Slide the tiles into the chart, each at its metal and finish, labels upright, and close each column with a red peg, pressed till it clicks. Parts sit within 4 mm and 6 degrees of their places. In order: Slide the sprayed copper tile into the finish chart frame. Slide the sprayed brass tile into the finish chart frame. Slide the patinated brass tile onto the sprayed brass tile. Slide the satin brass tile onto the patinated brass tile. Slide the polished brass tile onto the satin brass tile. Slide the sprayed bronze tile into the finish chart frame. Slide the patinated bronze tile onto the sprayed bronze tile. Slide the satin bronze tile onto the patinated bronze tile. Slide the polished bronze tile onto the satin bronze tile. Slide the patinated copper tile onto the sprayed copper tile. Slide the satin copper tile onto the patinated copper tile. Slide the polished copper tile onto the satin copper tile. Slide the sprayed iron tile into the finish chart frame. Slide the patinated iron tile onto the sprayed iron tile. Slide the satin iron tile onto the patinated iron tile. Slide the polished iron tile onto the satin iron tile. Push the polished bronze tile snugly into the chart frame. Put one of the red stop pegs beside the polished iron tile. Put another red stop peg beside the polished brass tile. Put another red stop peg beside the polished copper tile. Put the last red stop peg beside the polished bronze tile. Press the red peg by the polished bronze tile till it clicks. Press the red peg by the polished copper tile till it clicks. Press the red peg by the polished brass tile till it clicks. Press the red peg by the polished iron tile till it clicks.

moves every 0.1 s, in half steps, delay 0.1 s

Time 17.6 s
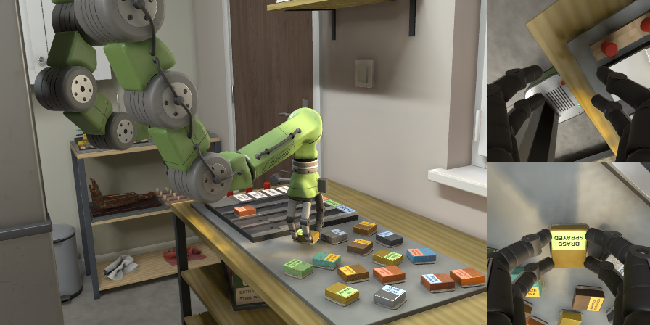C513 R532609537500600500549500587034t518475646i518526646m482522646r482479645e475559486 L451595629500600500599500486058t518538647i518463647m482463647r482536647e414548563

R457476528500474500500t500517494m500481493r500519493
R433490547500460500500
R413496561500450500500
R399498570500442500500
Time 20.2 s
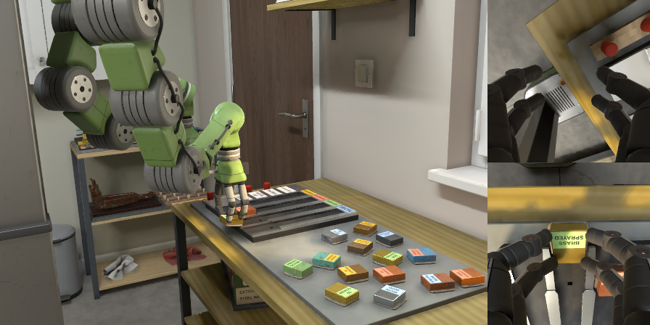C513 R487608569500600500458500591034t518475646i518526646m482522646r482479645e461559497 L451595629500600500599500486058t518538647i518463647m482463647r482536647e414548563

R503510499
R507514499
R511516501
R526516507
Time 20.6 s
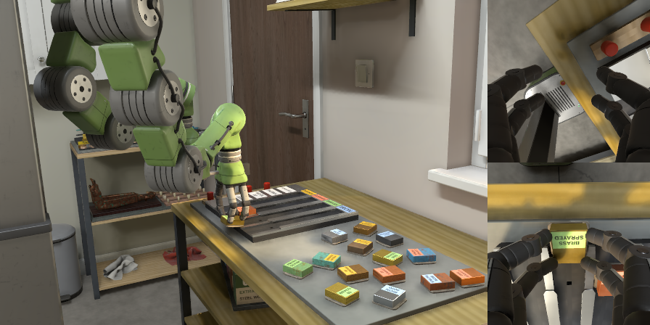C513 R488609570501600501458499591034t518475646i518526646m482522645r482479645e462558498 L451595629500600500599500486058t518538647i518463647m482463647r482536647e414548563

R542516514
R554516519m500480492r500520492
R556516520
R544516515
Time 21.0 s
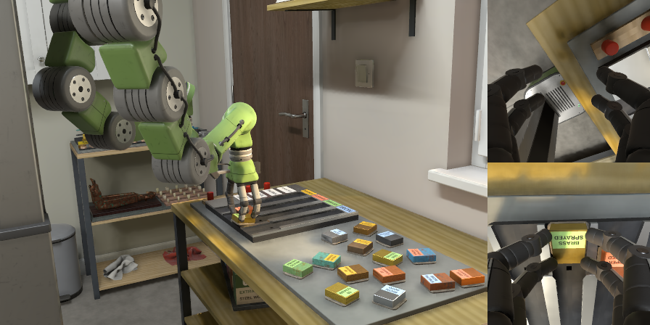C513 R496609574501600501458499591034t519475646i518526646m482522645r482478645e465555502 L451595629500600500599500486058t518538647i518463647m482463647r482536647e414548563

R527514508
R511514501
R504514497
hold
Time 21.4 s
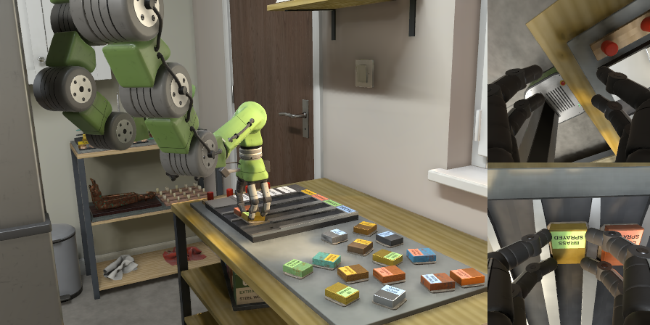C513 R501609576501600501458499591034t519475646i518525646m482521645r482478644e469552506 L451595629500600500599500486058t518538647i518463647m482463647r482536647e414548563

hold
R498514495499500497500
R498512495501500494500
R497508494505500487500
